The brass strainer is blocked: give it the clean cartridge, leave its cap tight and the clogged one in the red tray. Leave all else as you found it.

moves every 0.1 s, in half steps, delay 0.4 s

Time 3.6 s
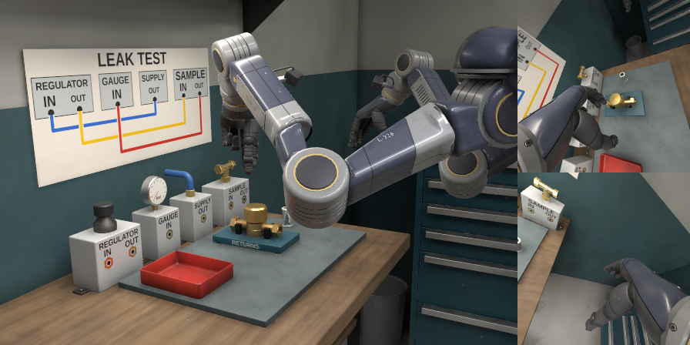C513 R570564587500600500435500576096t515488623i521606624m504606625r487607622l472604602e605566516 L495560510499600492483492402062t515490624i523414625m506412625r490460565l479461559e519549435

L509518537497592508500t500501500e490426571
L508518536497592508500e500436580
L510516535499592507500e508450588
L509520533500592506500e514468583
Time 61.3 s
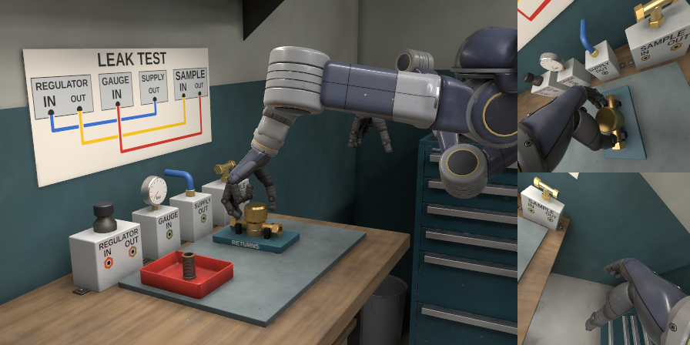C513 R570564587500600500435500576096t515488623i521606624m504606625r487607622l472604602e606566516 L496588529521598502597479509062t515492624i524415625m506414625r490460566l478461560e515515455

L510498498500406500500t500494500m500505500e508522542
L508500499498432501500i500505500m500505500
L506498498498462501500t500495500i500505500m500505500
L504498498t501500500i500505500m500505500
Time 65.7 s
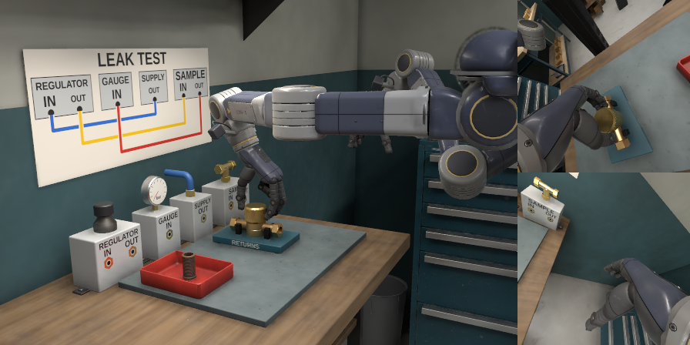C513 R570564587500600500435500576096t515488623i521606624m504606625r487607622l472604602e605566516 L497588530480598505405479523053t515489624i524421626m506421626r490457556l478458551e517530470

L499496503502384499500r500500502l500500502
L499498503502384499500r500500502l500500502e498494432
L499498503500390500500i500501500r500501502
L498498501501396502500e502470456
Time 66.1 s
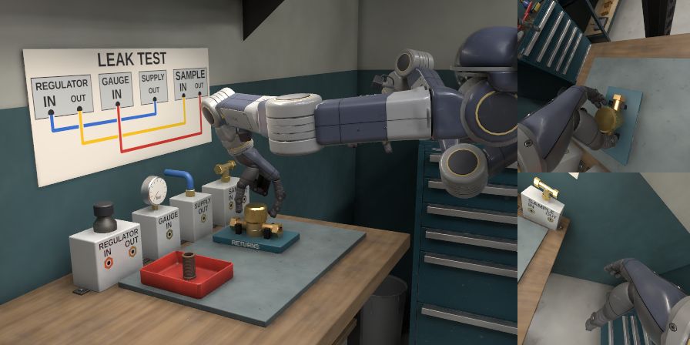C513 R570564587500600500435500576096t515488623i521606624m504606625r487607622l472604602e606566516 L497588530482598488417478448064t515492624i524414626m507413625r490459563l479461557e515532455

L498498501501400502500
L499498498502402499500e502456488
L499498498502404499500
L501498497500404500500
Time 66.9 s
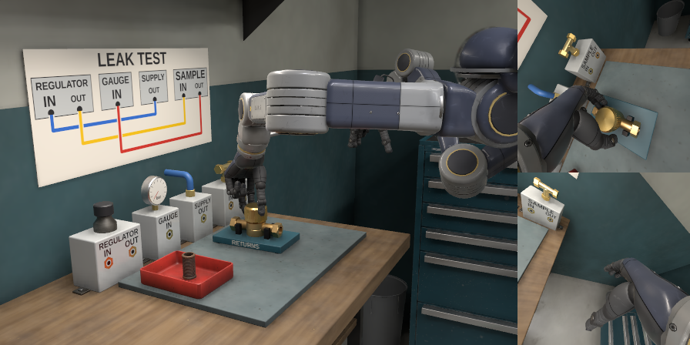C513 R570564587500600500435500576096t515488623i521606624m504606625r487607622l472604602e606566516 L496588530510598481546479414062t515492624i524415626m506415625r490460566l478460559e515520440

L502498495500386500500
L507500495498384501500e505502571
L507500495497384499500e509500576
L507498495497384499500e512506571
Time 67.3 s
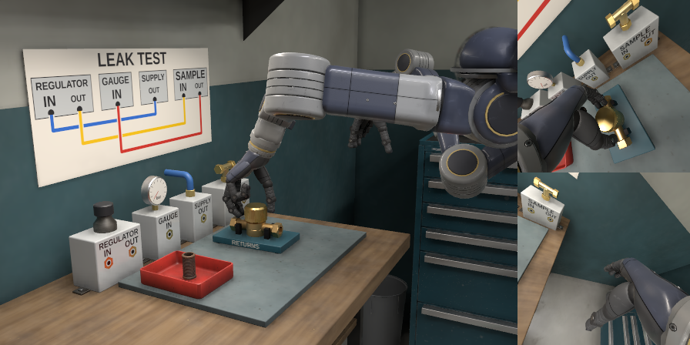C513 R570564587500600500435500576096t515488623i521606624m504606625r487607622l472604602e606566516 L496588530521598496596479480062t515492624i524415626m506415625r490460566l478460559e515516450

L509498496500384500500t500499500m500501500e512514560
L509498496500398500500t500495500i500504500m500505500e510520550
L507498497499420498500e507524534
L508500499499450498500t500495500i500504500m500505500e505518524
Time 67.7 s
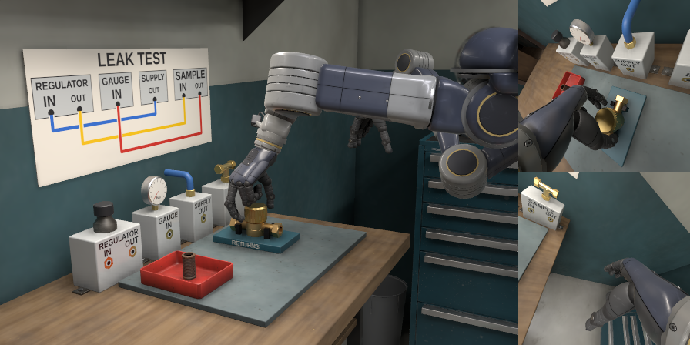C513 R570564587500600500435500576096t515488623i521606624m504606625r487607622l472604602e605566516 L496588529516598513577479560062t515492624i524415626m506415625r490460566l478460559e516517464

L506498500498480501500t500496500i500505500m500505500
L504498498t500501500i500505500m500505500
Li500506500m500505500
Li500506500m500505500
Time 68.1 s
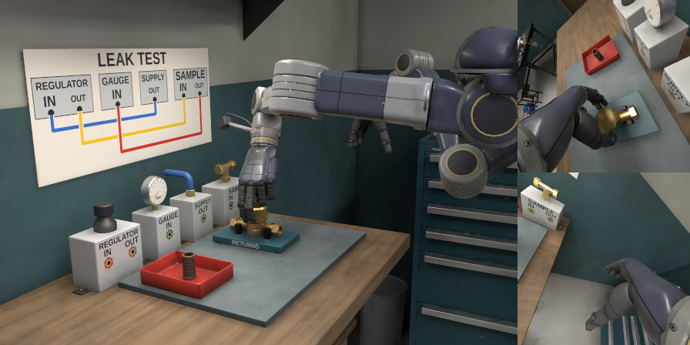C513 R570564587500600500435500576096t515488623i521606624m504606625r487607622l472604602e606566516 L496588529506598520525479595055t515488624i524418626m506418625r490460566l478460559e518520471

Li500506500m500502500
L503498501502504499500t500491499i499504499m500503499
L503498503502514499500t501477497i499509498m500508498r500500498l501500498
L502498504500528500500t503464492i498516496m499515495r500500497
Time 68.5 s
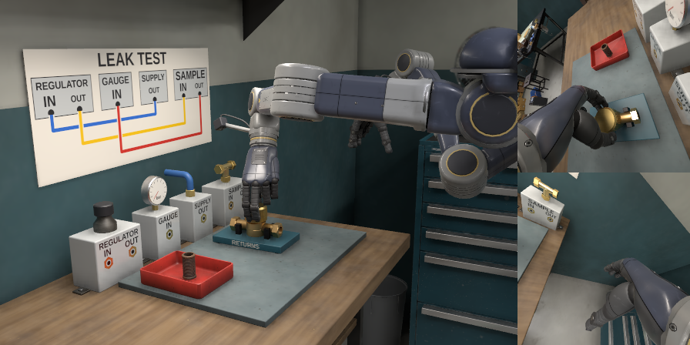C513 R570564587500600500435500576096t515488623i521606624m504606625r487607622l472604602e605566516 L496588529503598520516480597049t515489624i524424626m506425625r490460566l478460559e518521472

L499498503501550502500t503462490i498520495m499517494l501500497
L499498503503574501500t503461489i497523494m500520493r500500497e494482474
L499498503502594499500r500500497l500500498
L498498505500606500500r500500497l500500498e493478451
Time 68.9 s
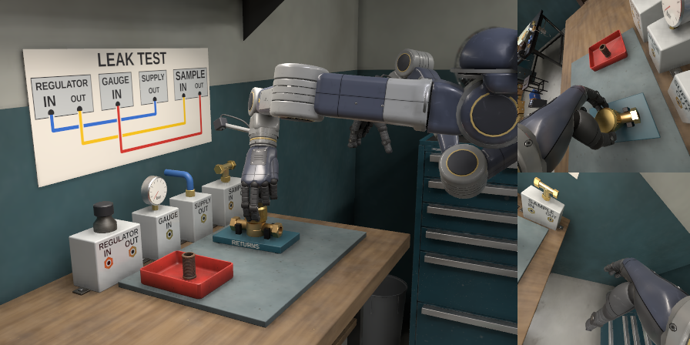C513 R570564587500600500435500576096t515488623i521606624m504606625r487607622l472604602e605566516 L496588529506598520523479595045t515486624i524426626m506426625r490459565l479460558e518520471

L500498506502612499500t503461488r500500497l500500498
L500498506502614499500e493490436
L502498506502614499500r500499497l500499498
L504498505500612500500e497506439
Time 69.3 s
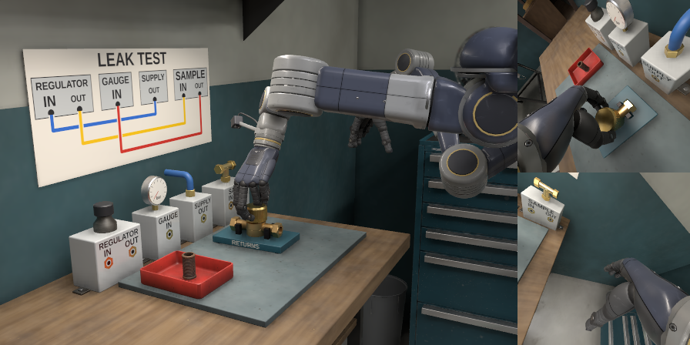C513 R570564587500600500435500576096t515488623i521606624m504606625r487607622l472604602e606566516 L496588529516598513573479565044t515485625i524426626m506426625r490460561l479460555e516516463

L507498506500608500500
L506498504501604497500r499499499l500499499e498526453
L506498504501600497500
L508498503500596500500e499536477
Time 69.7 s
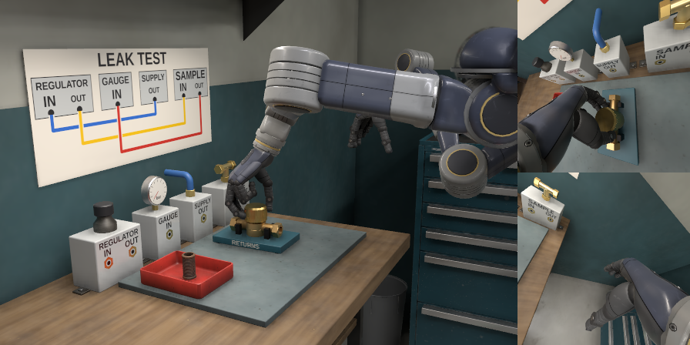C513 R570564587500600500435500576096t515488623i521606624m504606625r487607622l472604602e606566516 L496589530520598497597479487043t515485624i524426626m506426625r490459558l479460553e515515449

L507498501500594500500t503461488r500499499
L507498501499594498500
L508498499497596499500e498542520
L508498499498600501500e497530536
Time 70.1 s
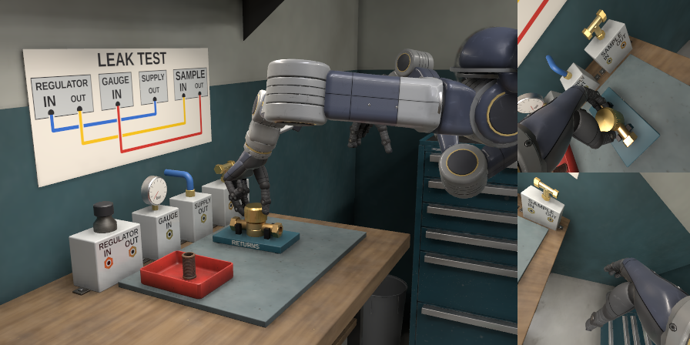C513 R570564587500600500435500576096t515488623i521606624m504606625r487607622l472604602e606566516 L496589530513598484559479422043t515485625i524426626m506426625r490458557l478459552e515521440

L508500499498604501500e499524546
L507500497498608501500e500520563
L507500495498612501500e503508570
L507500495499614503500e505498576
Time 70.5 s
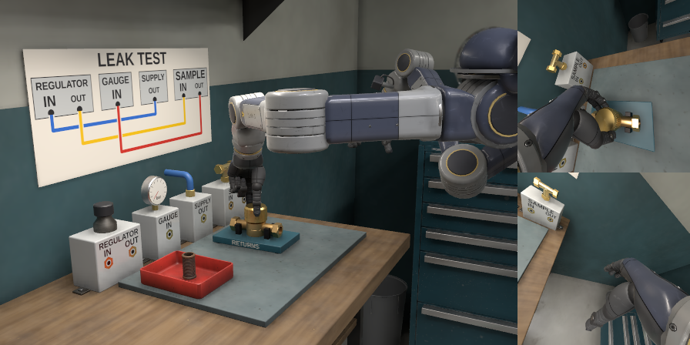C513 R570564587500600500435500576096t515488623i521606624m504606625r487607622l472604602e606566516 L496589531499598479493479402043t515485625i524426626m506426625r490458556l478459551e515530443

L504500494499612503500e509494581
L504500494498602501500
L502500495498588501500
L502500495499572503500e511486547
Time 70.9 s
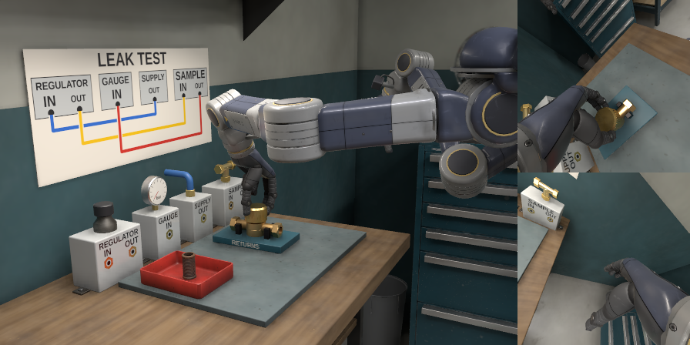C513 R570564587500600500435500576096t515488623i521606624m504606625r487607622l472604602e605566516 L497589531484598487424480438043t515485624i524426626m506426625r490458556l478459551e515532456

L501500493499562503500t498461488l500500499
L500500494499552503500
L500500496499544503500t493462488m500518494r500499500
L501500497499536503500
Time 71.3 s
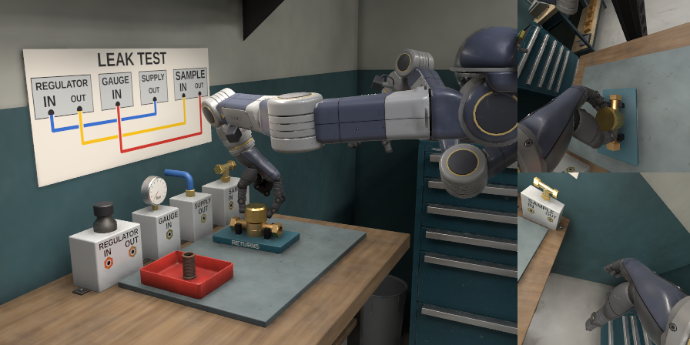C513 R570565587500600500435500576096t515488623i521606624m504606625r487607622l472604602e606566516 L497589530480598501402480504043t520485625i523426626m506427625r490458556l478459551e517531469

L501500497499528503500t490462488
L502500499499516503500
L502500499499508503500t488462488
hold
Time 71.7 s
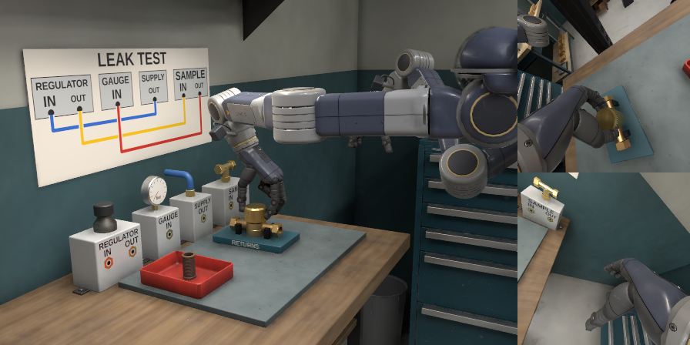C513 R570564587500600500435500576096t515488623i521606624m504606625r487607622l472604602e606566516 L497589530482598508410480538042t523484624i523427626m505428625r490457556l478459551e518530473

Lt487462487i499521494
Lt491468492i499517496m501515495
Lt495488499i500507499m501506499
L503500501500502504500t500501500i500499500m500499500
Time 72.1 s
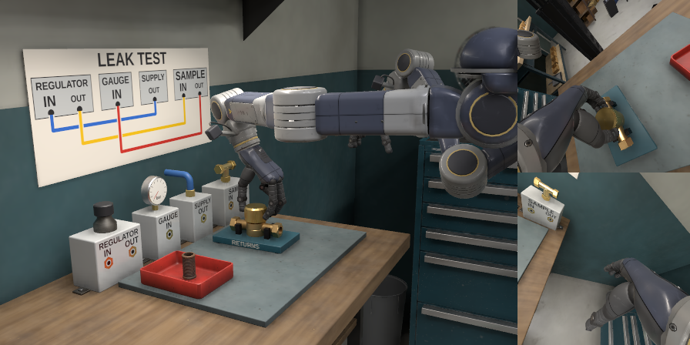C513 R570564587500600500435500576096t515488623i521606624m504606625r487607622l472604602e605566516 L497589530483598510413481545042t523484624i522427626m504428625r490457556l478459550e518529473

Lt500502500i500498500m500498500
L500498500501502502500t499503500i500497500m500497500
L502486499t499504500i500497500m500496500
L504470498500502500500t496508500i500490500m501489500r500500503l500501501
Re501500502 L504454498500492500500t495514500i500482500m502480500r500502506l501502505e502474504
L506442500500474500500t494511500i501485500m502484500r500501504l501501504
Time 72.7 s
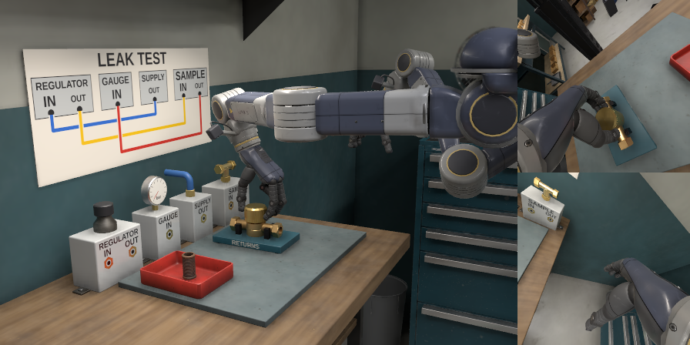C513 R570564587500600500435500576096t515488623i521606624m504606625r487607622l472604602e605566516 L497589530482598510413479546047t523487625i523424626m504426625r490457556l478459550e518529473

L516434491499450498500i501493500m501492500r500502505l501501506
L529432482498430494500t497501500r500502503
L552440464499424487500r500502503l500501504e481494417
L573446446501428480500r500500502l500500502e483500390
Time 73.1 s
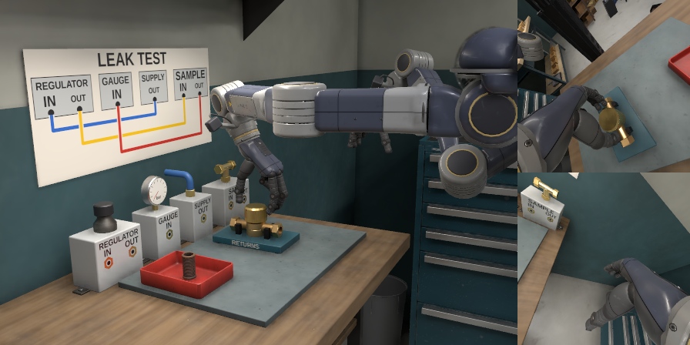C513 R570564587500600500435500576096t515488623i521606624m504606625r487607622l472604602e606566516 L497581530481598509411479541074t519498625i523409626m505409626r490458560l478460554e518525472

L582450441502434480500r500500502e494510375
L579456444505442481500e503514386
L561468458504456483500e509510412
L539480473504472488500
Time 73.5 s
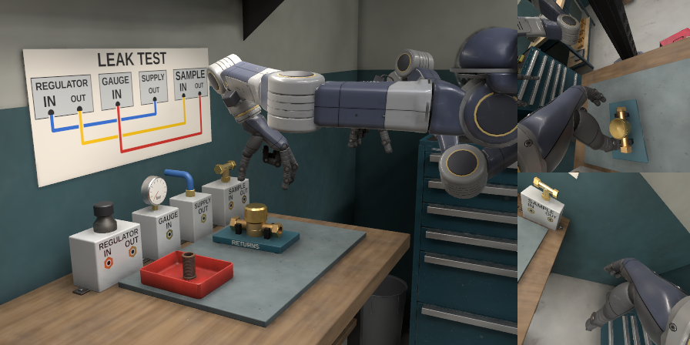C513 R570565587501600500435500576096t515488623i521606624m504606625r487607622l472604602e605566516 L505568524486599499401486493080t515501625i524406626m506406625r490460564l479461559e514523453

L520490490502486495500
hold
hold
L504500498
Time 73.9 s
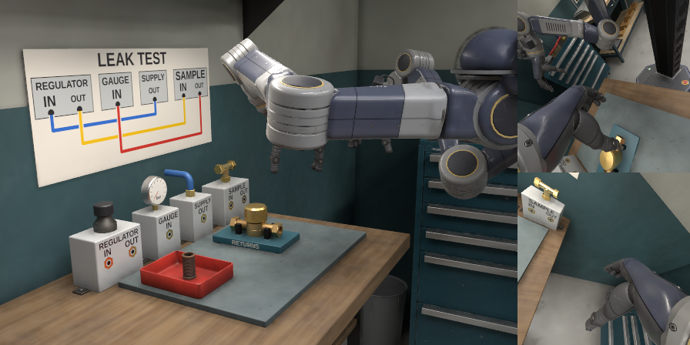C513 R570564587500600500435500576096t515488623i521606624m504606625r487607622l472604602e605566517 L520560513498600499410498456080t515501625i524406626m506406625r490460566l479461559e516525433

hold
hold
hold
hold
